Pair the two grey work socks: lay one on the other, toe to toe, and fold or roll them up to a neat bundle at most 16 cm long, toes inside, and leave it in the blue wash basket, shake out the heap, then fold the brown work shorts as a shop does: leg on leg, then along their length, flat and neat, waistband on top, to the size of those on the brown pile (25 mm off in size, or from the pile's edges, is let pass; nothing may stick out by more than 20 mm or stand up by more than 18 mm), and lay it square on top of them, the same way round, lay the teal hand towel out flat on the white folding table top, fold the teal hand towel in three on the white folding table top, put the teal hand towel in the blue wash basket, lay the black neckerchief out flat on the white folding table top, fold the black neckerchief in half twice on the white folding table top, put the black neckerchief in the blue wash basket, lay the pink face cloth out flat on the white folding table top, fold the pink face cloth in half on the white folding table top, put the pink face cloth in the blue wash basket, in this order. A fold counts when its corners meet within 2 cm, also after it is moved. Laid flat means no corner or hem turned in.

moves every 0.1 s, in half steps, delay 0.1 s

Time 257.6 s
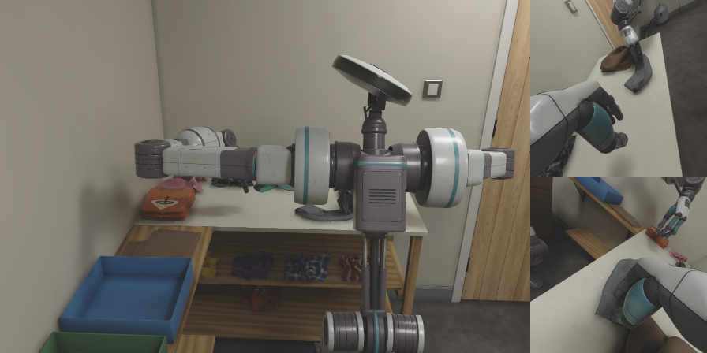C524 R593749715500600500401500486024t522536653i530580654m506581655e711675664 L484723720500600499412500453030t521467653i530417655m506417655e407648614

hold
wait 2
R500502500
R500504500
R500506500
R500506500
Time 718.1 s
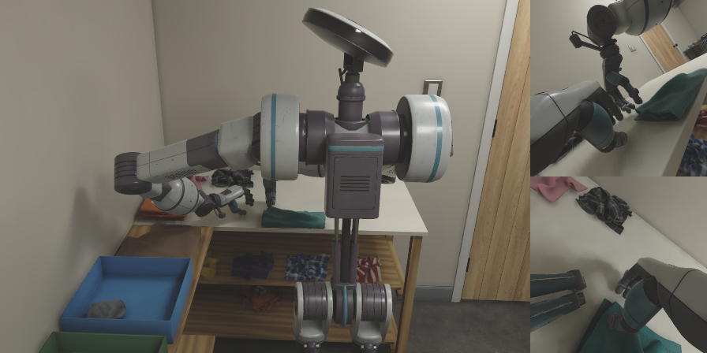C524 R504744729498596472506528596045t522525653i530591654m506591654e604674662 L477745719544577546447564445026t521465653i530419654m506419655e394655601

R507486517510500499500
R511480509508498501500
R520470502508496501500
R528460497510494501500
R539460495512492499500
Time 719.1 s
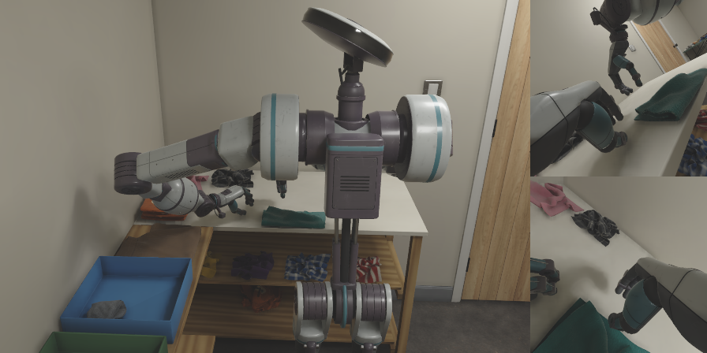C524 R521734730501599489492511599045t522525653i530591654m506591654e630671661 L477745719544577546447564445026t521465653i530419654m506419655e394655601

R568502462502480500500e588498476
R570498458502480500500e591494470
R568502454500482500500e587494468
R564502454500484500500e581494467
R554500459500486500500e569494470
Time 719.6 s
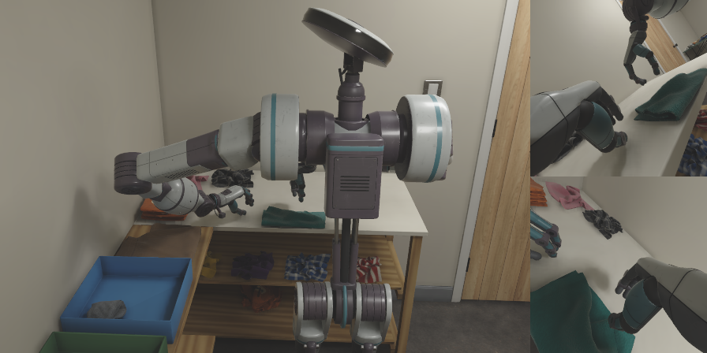C524 R539734719502600491476509597045t522525653i530591654m506591654e652670653 L477745719544577546447564445026t521465653i530419654m506419655e394655601

R541502468500490500500e552496477
R526500480500494500500e531496485
hold
hold
hold
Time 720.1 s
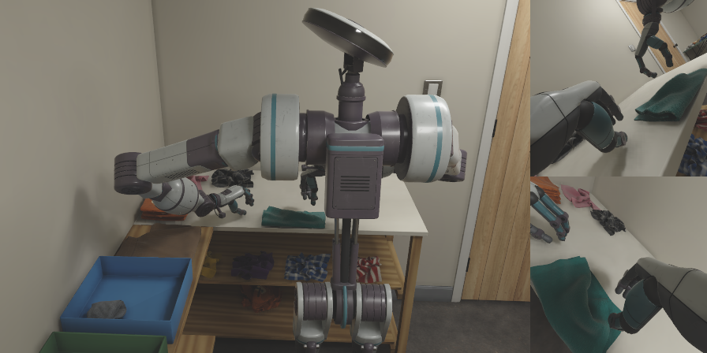C524 R546734713503600492469508595045t522525653i530591654m506591654e660670649 L477745719544577546447564445026t521465653i530419654m506419655e394655601

hold
R500498500500498500500t500502500i500497500m500498500 L506494503498498502500t500503500i500498500m500497500
R500500500500496500500i500498500m500499500 L512488505493494505500
R498500500498494500500t501512498i500492498m500496499 L519482508489492509500m500498500
R496502500498492500500t500501500i500499500m500499500 L525478510485490513500
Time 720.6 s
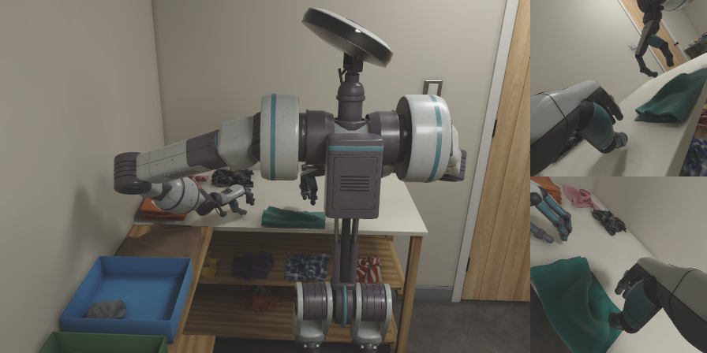C524 R546734713503600492468508594042t522527653i530589654m506590654e660669650 L478743719541579545447561441031t521467653i530417655m506416655e393654601

R494500499498488500500t500505500i500496500m500498500 L529472513481486514500
R496502500498486500500t499496501i500503501m500501501 L533472513478484516500
R496502500496486500500 L537476509478484518500
R496502500496488500500 L537480511478484518500e520548500
R494502501498488500500 L535486511478484518500e525542514
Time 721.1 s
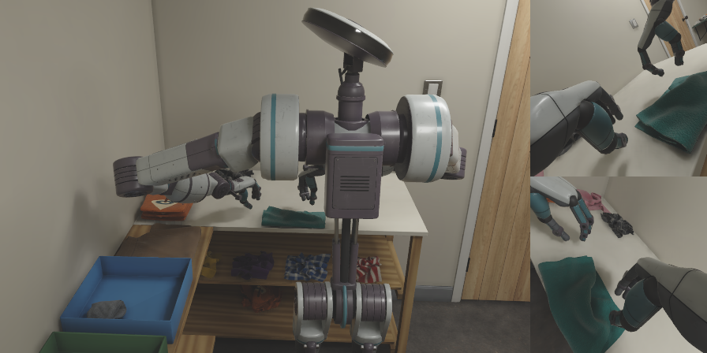C524 R545734713504599490458511590038t522529653i530587654m506588654e660668651 L486738722525591534448542425031t521468653i530417655m506416655e396661599

R496502502498488498500 L537488513478484516500
R496502502498486498500 L537494509477482514500
R496504500498486500500 L537498509475482514500
R496506500498488500500 L537502507475484514500
R496504502498488500500 L539500508475484512500
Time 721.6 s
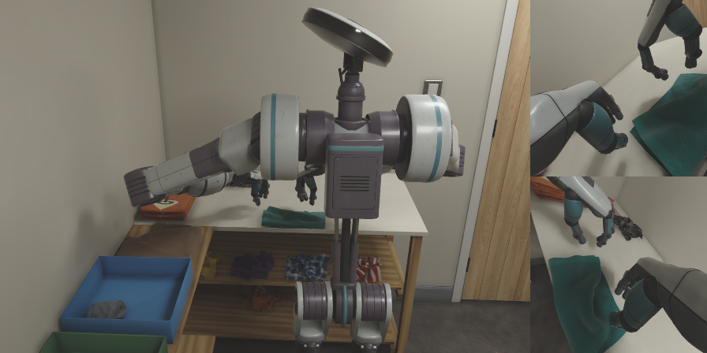C524 R544735713507599489447513584039t521528653i530588654m506589655e659666652 L495737724509598516456518412031t521468653i530417655m506416655e404670609

R496506500498486498500 L539504508473484512500
R496506500498488498500 L539506508473484512500
R496506500498490500500 L536508507477486512500
R496506502498490500500 L532510503481486510500
R498504500498492500500 L526510502485490507500
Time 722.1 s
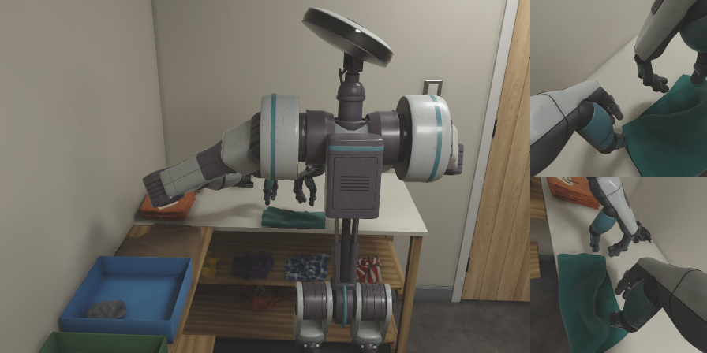C524 R543737713509599488439515578039t521528653i530588654m506589655e658665653 L504738724499600494468494405031t521468653i530417655m506416655e416677622

R498502500500494500500 L518508502490494505500
R498502498 L508502501494496503500
hold
L498500500500500500500
hold
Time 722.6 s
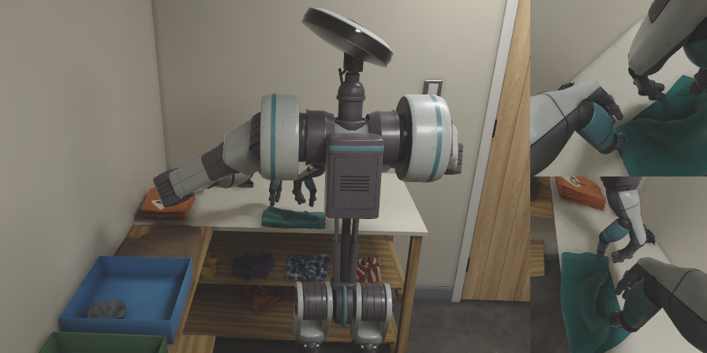C524 R542737713510599488436515576039t521528653i530588654m506589655e658665653 L508739724496599487473486405031t521468653i530417655m506416655e420678625

L500502500
R498504500500498500500 L500504500
R496506500502496502500 L500506502498500500500
R494512497504494504500 L500510502
R492516497506492505500e504504496 L500514504498500500500
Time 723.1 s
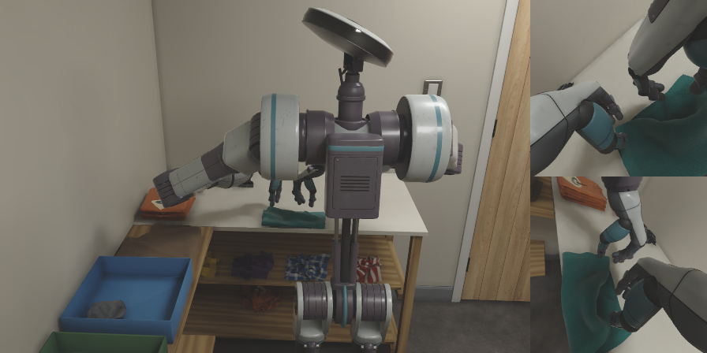C524 R542738713509599489435514574039t521528653i530588654m506589655e658666653 L507740724496599486473485405031t521468653i530417655m506416655e420678626

R494520497508492505500 L500518502496502502500
R494522499507490507500 L500518502496502502500
R498526498 L500518502
R500528498502496502500 L500522500
R500524498 L500520500
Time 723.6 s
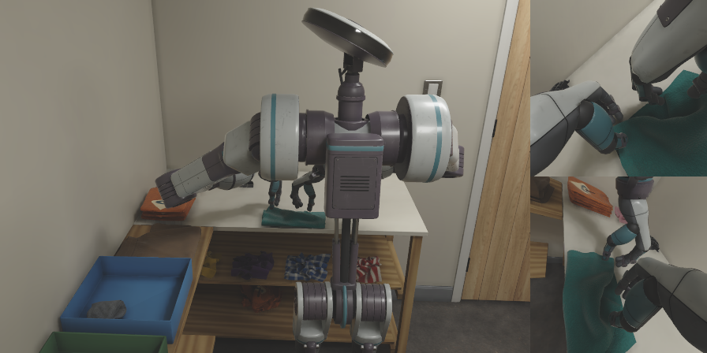C524 R540744712505600494429508570039t521528653i530588654m506589655e659668651 L507745725495599484472483405031t521468653i530417655m506416655e422680626

R500520500 L500518500
R500514502 L500512500
R500512500 L500510500
hold
hold
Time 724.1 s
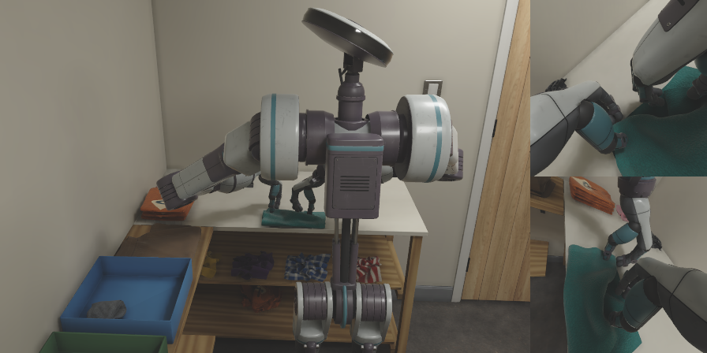C524 R540748712505600494429508570039t521528653i530588654m506589655e658670650 L507749725495599484472483405031t521468653i530417655m506416655e422681626

hold
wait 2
R500502500t500503500i500497500m500496500 L500500500498498500500t500496500i500503500m500504500
R500504500502502500500t500504500i500495500m500495500 Lt500495500i500505500m500505500
R498504502t500504500m500495500 L500502502t500495500m500505500
R498502502t500504500i500495500m500495500 L500502502t500496500i500505500m500505500
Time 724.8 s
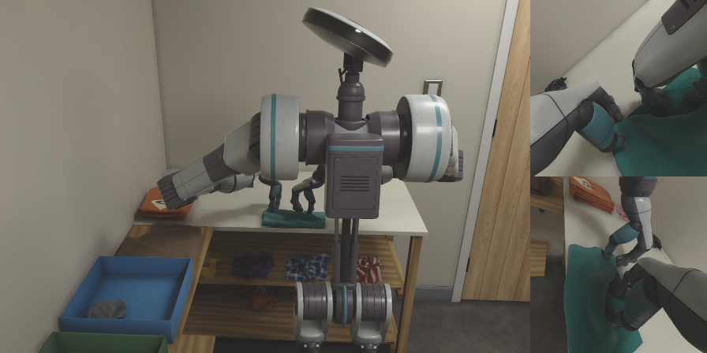C524 R540749712505600495430507571032t521532653i530584654m506584655e658671650 L507749725495598483473482405023t521464653i530421655m506420655e423681626

R498500504i500495500m500495500 Lt500496500i500505500m500505500
R496500504t500503500i500495500m500495500 L502500504t500495500i500505500m500506500
R496500504t500503500i500495500m500495500 Lt500495500i500505500m500506500
R496500504t500504500i500495500m500495500 L502500504t500495500i500505500m500506500
Rt500504500i500495500m500495500 Lt500494500i500506500m500506500
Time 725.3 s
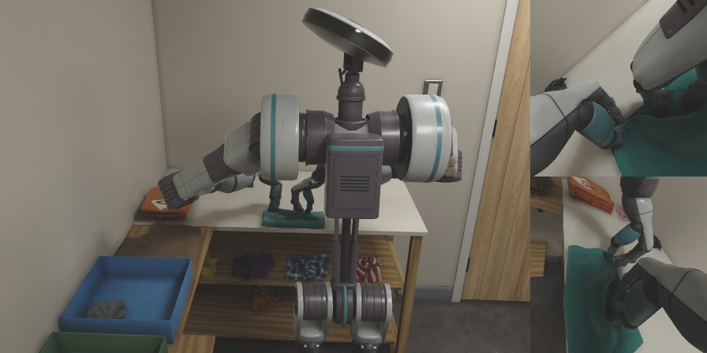C524 R539749713505600495430507571020t522536653i529576655m506576655e657671650 L508749726495598483473482405012t522460654i530427655m506429655e423681627

Rt500504500i500495500m500495500 Lt500493500i500506500m500506500
Rt500504500i500495500m500494500 Lt500493499i500507499m500506499
Rt500505500i500495500m500494500 Lt500492499i500507499m500507499
Rt500505500i500494500m500494500 Lt500497499i500507499m500506499
Rt500505500i500494500m500494500 Lt500496499m500502499
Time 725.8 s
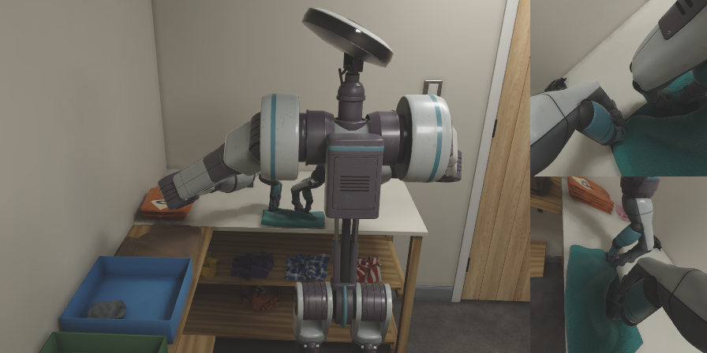C524 R539748713505600495430507571007t522541653i529569655m506568655e657671650 L508748726495598483473482405002t521457655i530434655m506436656e423681627

Rt500506500i500493500m500494500 Lt501482495i499510496m501506497
Rt500507500i500492499m500494500 Lt503470489i499516492m501509495
Rt500503499i500494499m500498499 Lt504461484i499522489m501512494
Rt501516495i500487496m500493497
Rt503529489i499481492m501489494
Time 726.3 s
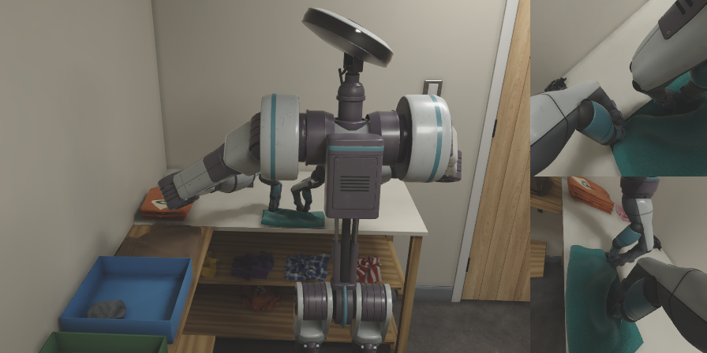C524 R539748713505600495430507571000t522543654i530563655m506563655e657671650 L508748726495598483473482405000t521455654i528434655m506436655e423681627

Rt504538484i498475488m501487493
Ri497476489
Rt503535485
hold
R500500502500502500500
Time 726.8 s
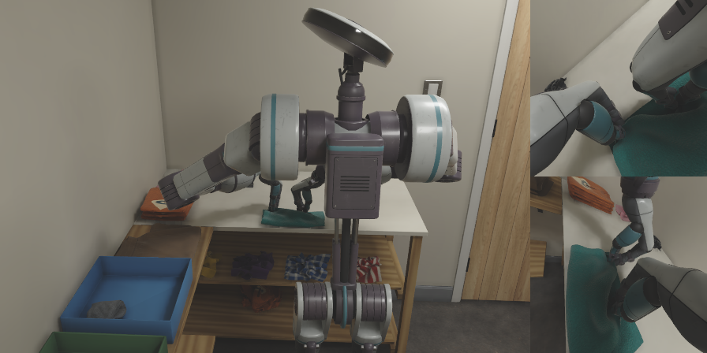C524 R539748713505600495430507571000t522545654i530562655m504559653e657671650 L508748726495598483473482405000t520455654i527434655m506436655e423681627

R502496502498506500500m503491495 L498496500
R506492501498510500500 L498492498498498500500
R508486501498514498500 L498486496
R510484501496520498500t503535485 L499480494498496502500
R512478501494524497500e500494504 L497476490496496502500
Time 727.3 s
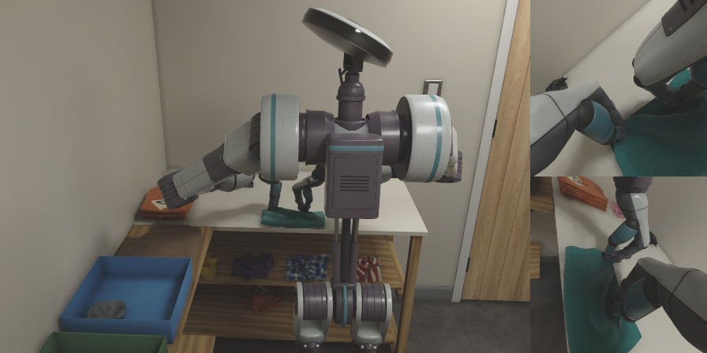C524 R541746713505600493438509578000t523545654i530562655m508560654e657671650 L507746725495598482475481405000t520455654i527434655m506436655e423680627

R516476499494526495500 L493474487496496502500
R518474498494526495500 L493474483496496502500
R521476494494526497500 L492472479496494500500e484482497
R523474492494528497500 L492470477496494500500
R527472488492528495500 L490468473498494502500
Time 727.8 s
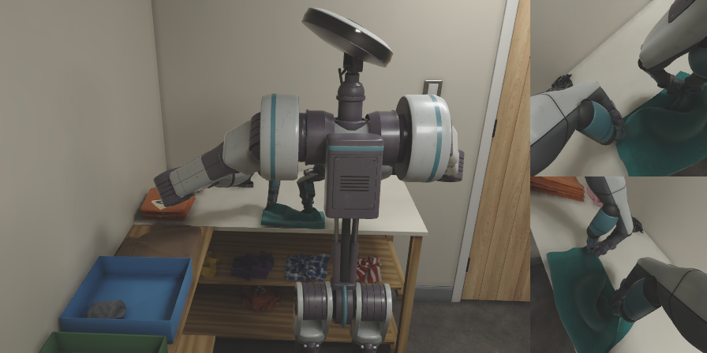C524 R546739712505599486458515589000t523545654i530562655m508560654e659670649 L505738720496598478479478405000t520455654i527434655m506436655e419677626

R526474482492526495500 L491472469498494502500
R524474482494526497500 L491474467498494500500
R522474480494526497500 L491472465498496500500
R520474476494526497500e510494499 L489474461498496500500
R517474469498524498500e512494497 L492476459500496500500
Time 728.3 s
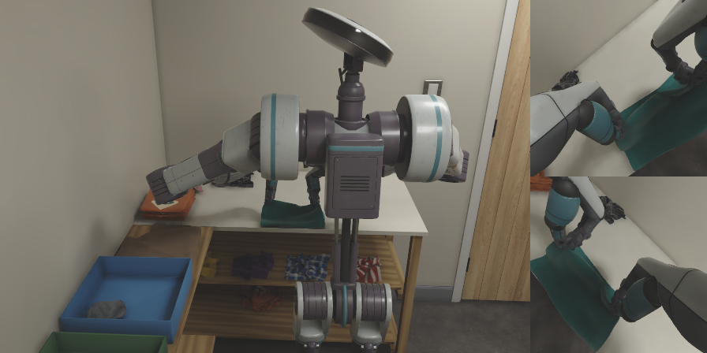C524 R552733707503598480480521596000t523545654i530562655m508560654e662670648 L503731711496597477484477404000t520455654i527434655m506436655e414674621

R515476467500522498500 L491478461502496500500
R511480467498520500500 L493478463502496500500
R509482471498516500500 L493482467502496500500
R504486476498512500500 L496488476
R503492484500508498500 L497494484
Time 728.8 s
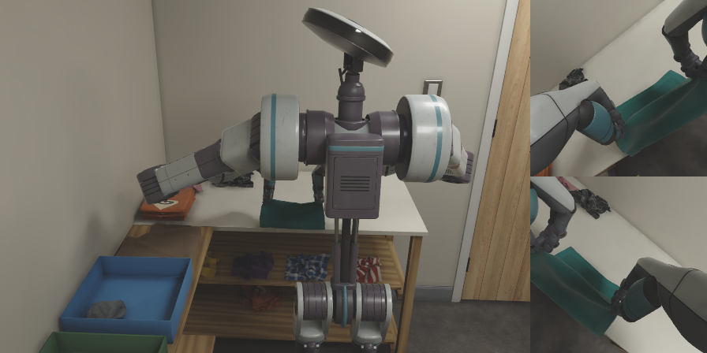C524 R554727699500598479496521598000t523545654i530562655m508560654e665670646 L501726702497598480487479403000t520455654i527434655m506436655e408671616

hold
hold
R500502500498500500500
hold
hold
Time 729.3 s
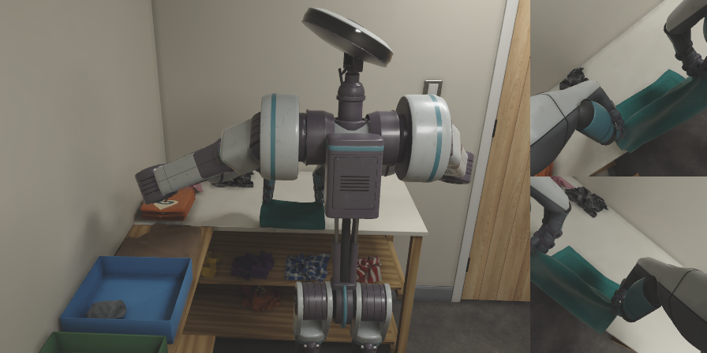C524 R555727698500598479498521598000t523545654i530562655m508560654e665670646 L501726702497598479487479403000t520455654i527434655m506436655e408670616

L500498500
hold
L500498500
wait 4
R499494492504500500500 L501494492504500498500
R498486482508502501500 L500488482508500499500
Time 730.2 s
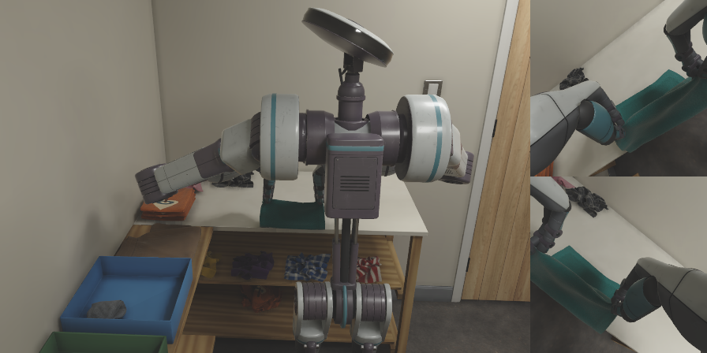C524 R555727698500598479498521598000t523545654i530562655m508560654e665670646 L501726702497598479487479403000t520455654i527434655m506436655e407670615

R499480468514502499500 L497484468514500497500
R498480456518502500500e513502489 L494484457518500498500
R497486444522502500500e513508485 L493488445522500496500
R495492439524502498500e510516481 L495494439524500496500
R496502433526502498500e506526476 L496502433526500496500
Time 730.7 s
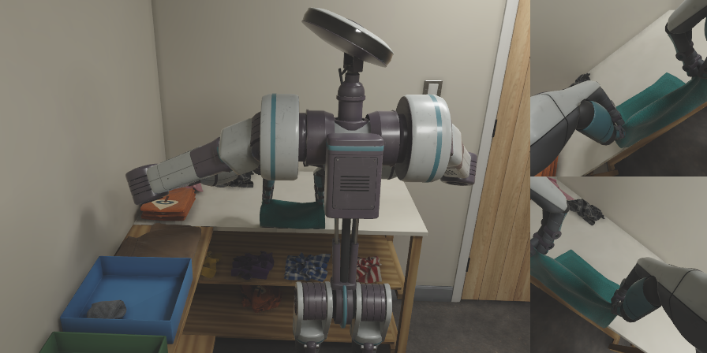C524 R554723688500600494499506600000t523545654i530562655m508560654e668672642 L500723692500600495486495401000t520454654i527434655m506436655e399665603

R496506433528500498500e502530476 L496506433528498498500
R496516433528500497500e498534476 L496514435528498498500
R496520437530500497500e494536475 L495518439530500499500m501512493
R495528441530500497500e490538473 L495528443530500497500
R495542443528500498500e489544471 L495542443528500497500
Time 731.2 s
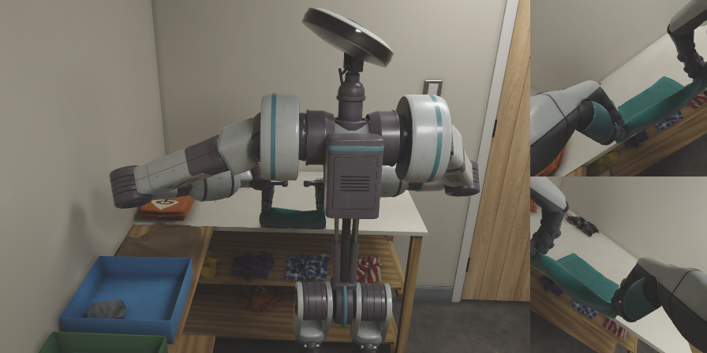C524 R553725673501598520500480598000t523546654i530562655m508560654e668681635 L499725677501598520487520403000t520454654i527434655m506436655e392660586

R494550449528500498500e487544471 L499548448528500498500
R496554453528500497500e485544471 L498550454528500498500
R498554458528500497500e483542470 L498552460530500499500
R497554462528500498500e483540470 L495554465530500499500e510530453
R499554470526500498500e482534474 L497554472526500498500e514532459
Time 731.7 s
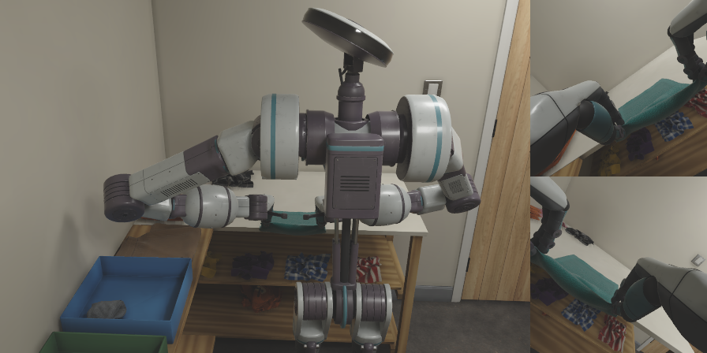C524 R552738662503590544499456590000t523546654i530562655m508560654e664692628 L499737665503590544487544411000t520454654i527433655m506436655e393666572

R498548478522500498500 L498548478522500498500e515532465
R497538484518500498500e488528475 L499538484518498498500e514530473
R499528488512500499500e495526471 L499528490512500499500e512522481
R501514494e500516480 L500514496508500501500e507512491
R500504500502500500500
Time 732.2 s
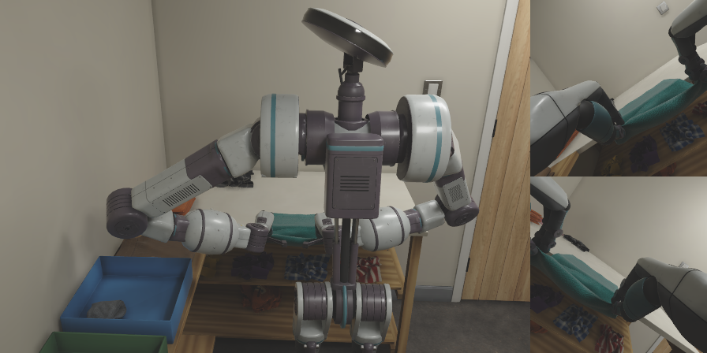C524 R552747658504581559498441581000t523546654i530562655m508560654e662698622 L499747661504581558488558420000t520454654i527433655m506436655e396672566

hold
hold
hold
hold
L500500498
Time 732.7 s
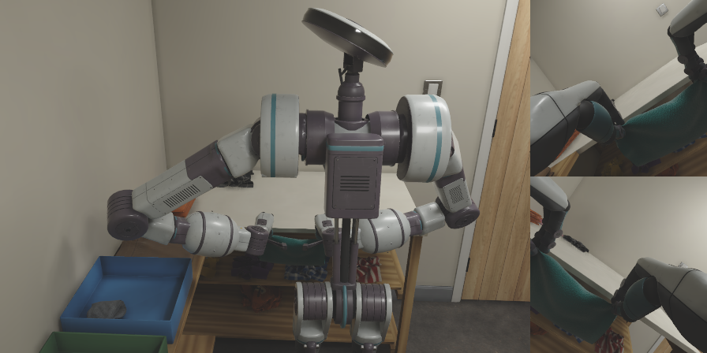C524 R552747658504581559498441581000t523546654i530562655m508560654e662698622 L499747661504581559488559420000t520454654i527433655m506436655e396672566

R500500498
hold
hold
hold
hold
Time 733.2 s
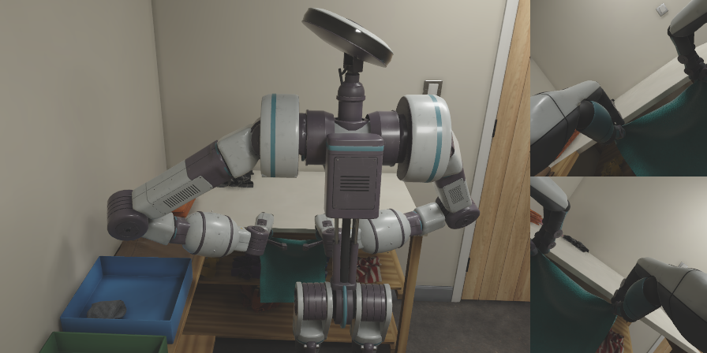C524 R552747657504581559498441581000t523546654i530562655m508560654e662698622 L499747661504581559488559420000t520454654i527433655m506436655e396672566

hold
hold
hold
hold
hold
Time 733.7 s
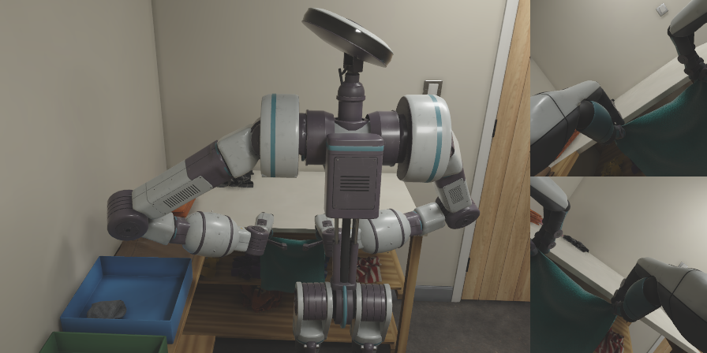C524 R552747657504581559498441581000t523546654i530562655m508560654e662698622 L499747661504581559488559420000t520454654i527433655m506436655e396672566

hold
hold
hold
hold
hold
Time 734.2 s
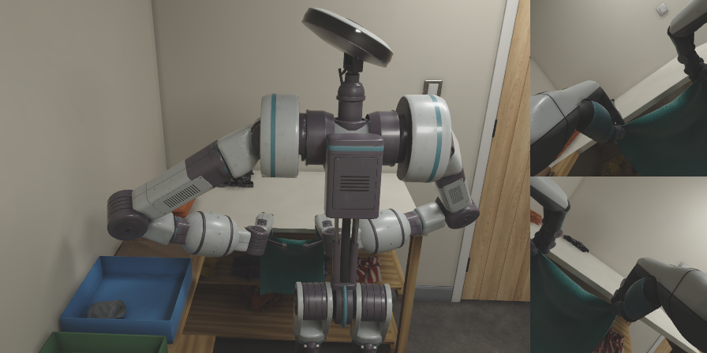C524 R552747657504581559498441581000t523546654i530562655m508560654e662698622 L499747661504581559488559420000t520454654i527433655m506436655e396672566

hold
hold
hold
hold
hold
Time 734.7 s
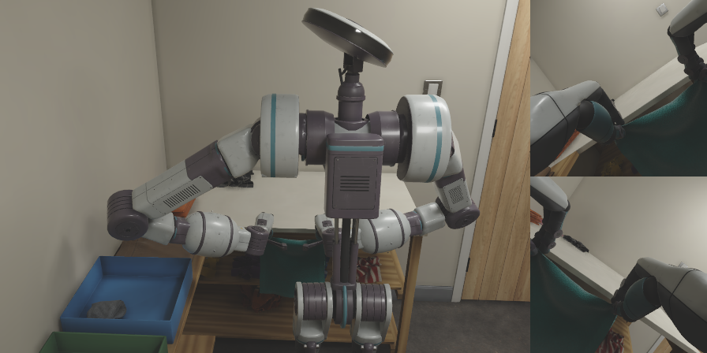C524 R552747657504581559498441581000t523546654i530562655m508560654e662698622 L499747661504581559488559420000t520454654i527433655m506436655e396672566

hold
hold
hold
hold
hold
